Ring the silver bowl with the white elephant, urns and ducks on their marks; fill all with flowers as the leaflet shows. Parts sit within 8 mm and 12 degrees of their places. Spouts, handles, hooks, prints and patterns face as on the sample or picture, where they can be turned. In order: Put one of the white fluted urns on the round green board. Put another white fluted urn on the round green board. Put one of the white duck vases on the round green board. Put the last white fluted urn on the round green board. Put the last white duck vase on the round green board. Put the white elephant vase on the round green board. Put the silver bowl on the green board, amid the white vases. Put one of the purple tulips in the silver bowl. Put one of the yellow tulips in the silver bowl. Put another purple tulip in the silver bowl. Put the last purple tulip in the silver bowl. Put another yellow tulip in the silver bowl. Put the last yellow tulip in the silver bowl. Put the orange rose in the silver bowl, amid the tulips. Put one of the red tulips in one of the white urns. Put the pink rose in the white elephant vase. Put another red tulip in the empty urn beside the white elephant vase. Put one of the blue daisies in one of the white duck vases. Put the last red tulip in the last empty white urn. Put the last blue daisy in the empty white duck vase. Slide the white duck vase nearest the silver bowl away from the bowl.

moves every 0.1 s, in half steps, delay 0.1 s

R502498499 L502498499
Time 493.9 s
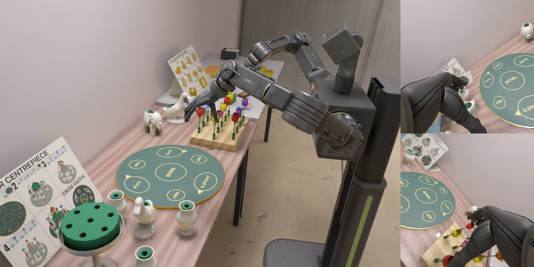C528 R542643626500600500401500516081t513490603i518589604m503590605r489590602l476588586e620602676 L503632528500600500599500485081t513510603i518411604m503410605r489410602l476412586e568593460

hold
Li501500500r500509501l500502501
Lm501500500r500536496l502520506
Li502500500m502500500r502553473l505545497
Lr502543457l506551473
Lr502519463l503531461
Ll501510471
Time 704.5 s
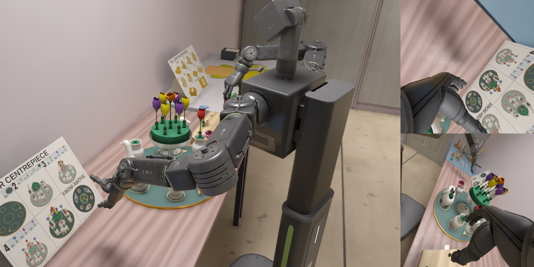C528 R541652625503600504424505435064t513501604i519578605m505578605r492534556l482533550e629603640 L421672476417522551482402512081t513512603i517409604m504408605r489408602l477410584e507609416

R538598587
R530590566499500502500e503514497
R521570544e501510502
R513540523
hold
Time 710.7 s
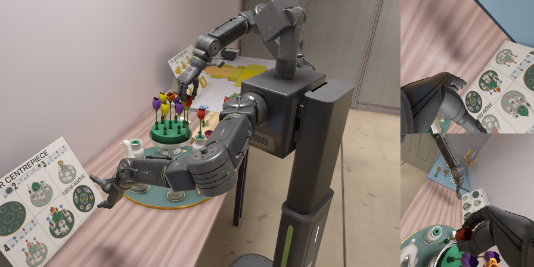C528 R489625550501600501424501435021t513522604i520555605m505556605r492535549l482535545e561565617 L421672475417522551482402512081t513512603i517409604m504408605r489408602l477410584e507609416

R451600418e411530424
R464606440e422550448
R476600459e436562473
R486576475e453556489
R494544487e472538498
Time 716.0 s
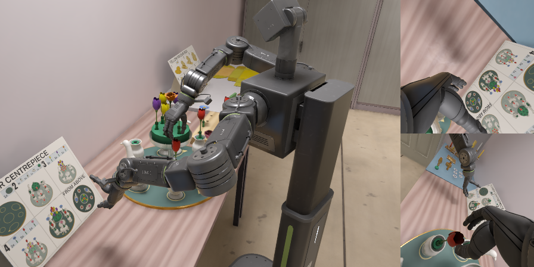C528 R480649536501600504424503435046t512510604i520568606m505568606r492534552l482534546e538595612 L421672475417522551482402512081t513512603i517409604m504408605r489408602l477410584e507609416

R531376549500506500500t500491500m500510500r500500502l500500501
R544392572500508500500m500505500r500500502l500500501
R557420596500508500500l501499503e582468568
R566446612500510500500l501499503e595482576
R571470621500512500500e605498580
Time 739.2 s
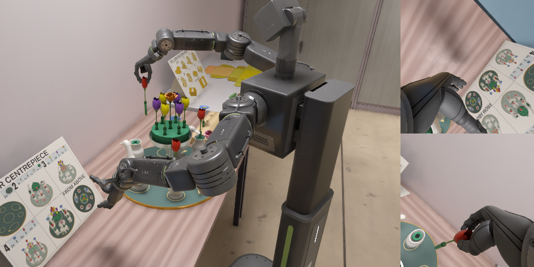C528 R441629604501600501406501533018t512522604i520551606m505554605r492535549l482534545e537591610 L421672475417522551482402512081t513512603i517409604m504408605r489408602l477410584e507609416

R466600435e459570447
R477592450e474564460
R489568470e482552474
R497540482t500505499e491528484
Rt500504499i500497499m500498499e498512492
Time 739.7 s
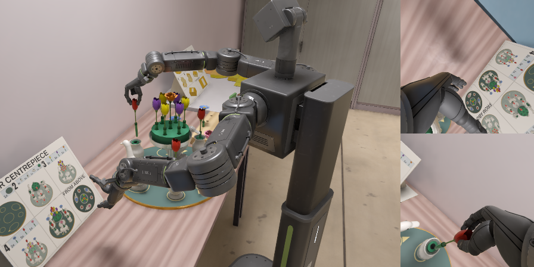C528 R433647590501600500406501533018t512522604i520551606m505554605r492535549l482534545e529604600 L421672475417522551482402512081t513512603i517409604m504408605r489408602l477410584e507609416

hold
Rr500500501l500500501
hold
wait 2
R505498503
hold
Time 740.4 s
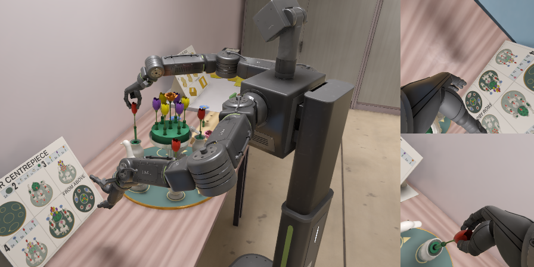C528 R433650590501600500406500533018t512521604i520551605m505554605r492535550l482534546e529606599 L421672475417522551482402512081t513512603i517409604m504408605r489408602l477410584e507609416

hold
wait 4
R501498498
R499502496501500502500
R498508494
R501514496
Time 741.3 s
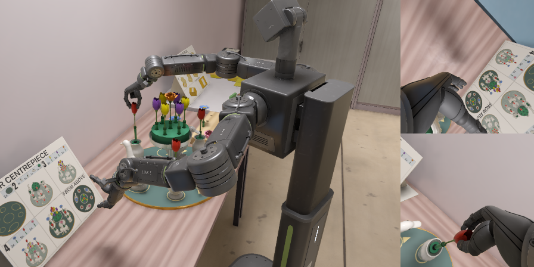C528 R432650590501600501406500533019t512521604i520551605m505554605r492535550l482534546e529606599 L421672475417522551482402512081t513512603i517409604m504408605r489408602l477410584e507609416

R504518499
R504518501
R504512501
hold
hold
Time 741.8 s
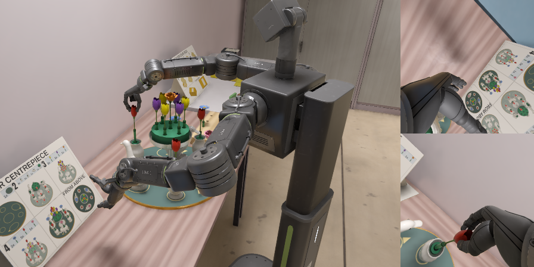C528 R432653589500600501406500533019t512521604i520551605m505554605r492535550l482534546e529608599 L421672475417522551482402512081t513512603i517409604m504408605r489408602l477410584e507609416

hold
R502506499
R502516499
R502526499
R504530499
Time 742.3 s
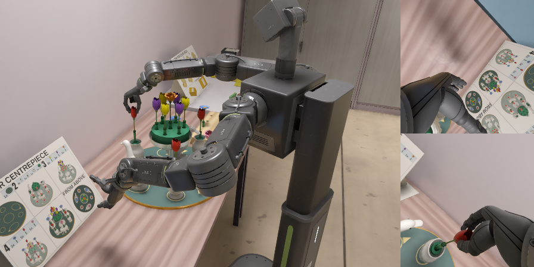C528 R432655589500600501406500533018t512521604i520551605m505554605r492535550l482534546e528609598 L421672475417522551482402512081t513512603i517409604m504408605r489408602l477410584e507609416

R504530501
R504530501t500506499m501497499
R502526501t500507499r500500499l501500499
R502522501m500497499e500526494
R504514501i499497499e499522496
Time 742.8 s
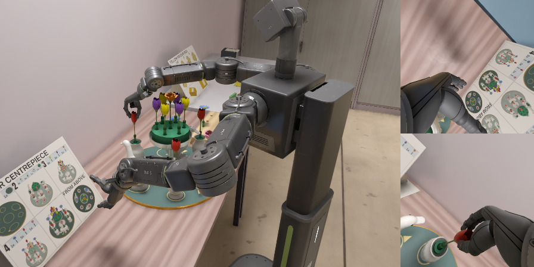C528 R432661589500600501406500533018t512522604i520551605m506554604r492535550l482534545e528612598 L421672475417522551482402512081t513512603i517409604m504408605r489408602l477410584e507609416

R504508501e501514498
Rr500501499
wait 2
R502502501t501505499i500498500m500498500
R502500501t500502500i500499500m500499500
Rt500499500i500501500m500501500
R502498501t500499500m500501500
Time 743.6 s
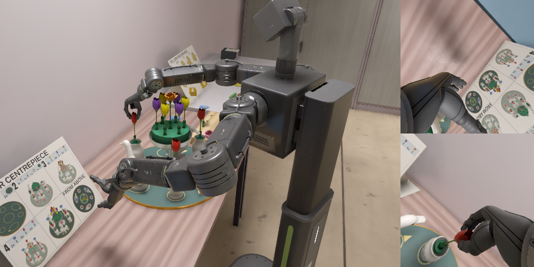C528 R432661589500600501406500533018t511521604i520550605m505554604r492536549l482534545e528614598 L421672475417522551482402512081t513512603i517409604m504408605r489408602l477410584e507609416

R504482501t500498500i500502500m500502500
R505460503t500498500i500503500m500503500
R514426511500502500500t500495500i500508500m500506500r500499501l500500501
R523402520t501490500i500515500m500511501r500499504l500500502
R544400543500504500500t501486500i500518500m500516501l500500503
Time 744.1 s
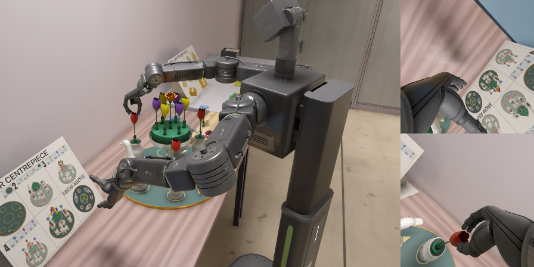C528 R432654590500600501406500533029t511517604i520557605m505559604r492535550l482534545e529611599 L421672475417522551482402512081t513512603i517409604m504408605r489408602l477410584e507609416

R565414566500506500500t501483500i500519500m500518501r500499504e550452583
R584440586498508501500t501487500i500514500m500514500e568464603
R595462597498508501500t501493500l500500501e584474609
R601480604500508500500r500500501e589486603
R603492603499508498500l500499502e592496594
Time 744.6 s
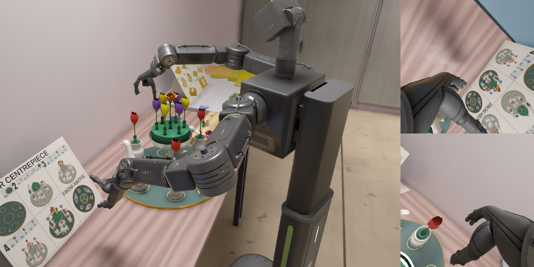C528 R446640605499600501407499537069t513498605i520580606m505580605r492534554l482534548e539603616 L421672475417522551482402512081t513512603i517409604m504408605r489408602l477410584e507609416

R601500604499508498500e596502584
R601508604499508498500e600508577
R602516606499508498500e599512569
R602524606499508498500e601514560
R599530604499510498500
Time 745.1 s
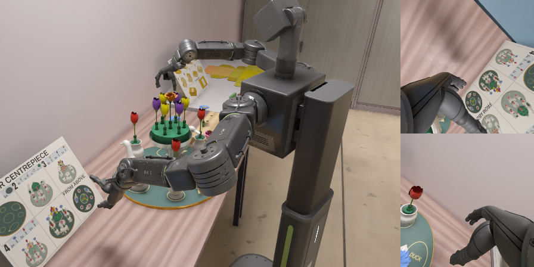C528 R466641626499600501410499543070t513498605i520580606m505581605r492534555l482533550e559603634 L421672475417522551482402512081t513512603i517409604m504408605r489408602l477410584e507609416

R598536600499510498500
R596540599500508500500
R595546597500508500500
R593552598500508500500
R593558596499508498500e586524516
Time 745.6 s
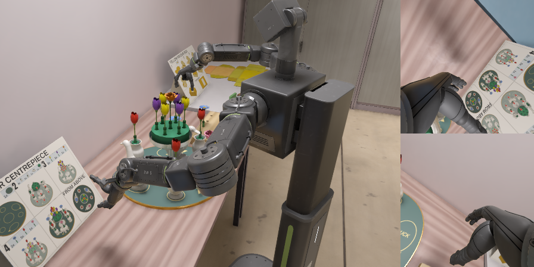C528 R485649646499600500412499548070t513498605i520580606m505581605r492534555l482533550e580608643 L421672475417522551482402512081t513512603i517409604m504408605r489408602l477410584e507609416

R590564592499508498500e583522511
R587570589500508500500
R582580582500510500500
R574584576500510500500
R559584560500508500500
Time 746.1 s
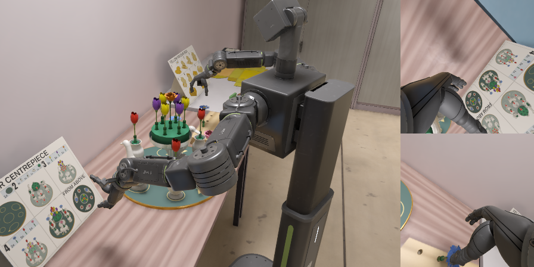C528 R503664665500600500415500553070t513498605i520580606m505581605r492534555l482533550e597613646 L421672475417522551482402512081t513512603i517409604m504408605r489408602l477410584e507609416

R542574542500506500500
R525550522
hold
R505508503
hold
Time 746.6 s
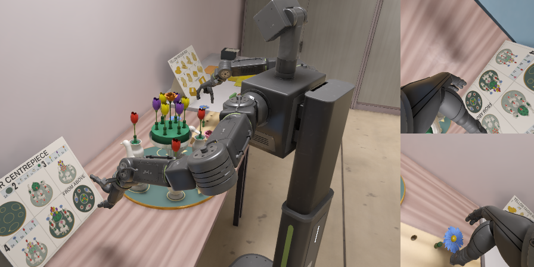C528 R509675672500600500417500556070t513498605i520580606m505581605r492534555l482533550e602618645 L421672476417522551482402512081t513512603i517409604m504408605r489408602l477410584e507609416

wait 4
R501498498
hold
hold
hold
R499524496t500502500i500498500m500497500
R498548494t500504500i500496500m500495500
R498562494t500504500i500496500m500495500e485520498
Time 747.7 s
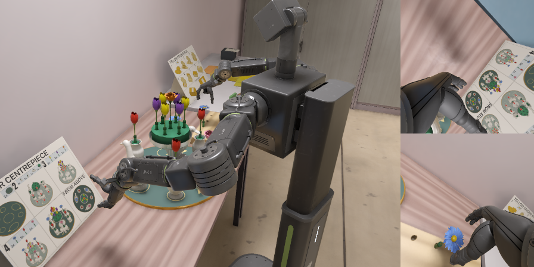C528 R509676672500600500417500556069t513498605i520580606m505580605r492534555l482533550e602619645 L421672475417522551482402512081t513512603i517409604m504408605r489408602l477410584e507609416

R499554498t500504500i500496500m500495500
R502536499t500504500i500496500m500495500
Rt500504500i500496500m500495500
Rt500504500i500496500m500495500
Rt500504500i500496500m500495500
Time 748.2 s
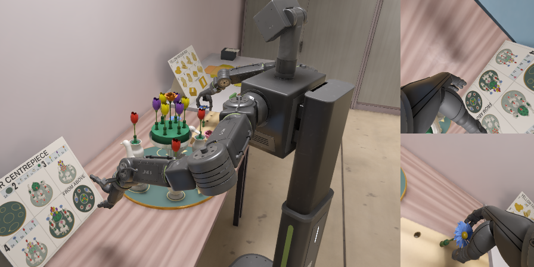C528 R509686671500600500417500556055t513505605i520573605m505572605r492534555l482533550e600622645 L421672476417522551482402512081t513512603i517409604m504408605r489408602l477410584e507609416

Ri500496500m500495500
Rt499499500i500495500m501500500
Ri500495500m500501500
Ri500495500
Rt500499500i500495500
